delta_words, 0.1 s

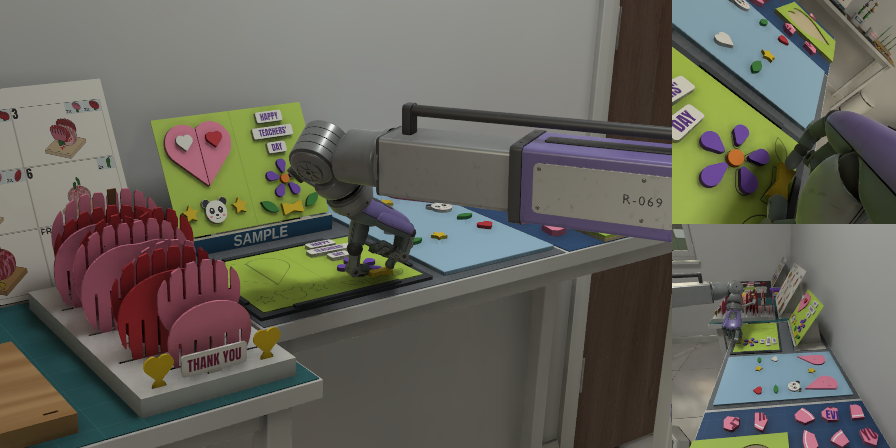R 75 594 1503, 0 100 0, 85 0 52, 10, tips 18 25 105, 18 69 105, 7 32 70, -8 29 64, -17 31 57. Base. Camera 601, 1 33 95, 100 -2 0

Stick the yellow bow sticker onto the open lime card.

R down 8 tipaway 0 close 10t500508497i501490496m500500500r499500500l501500501 B500500500
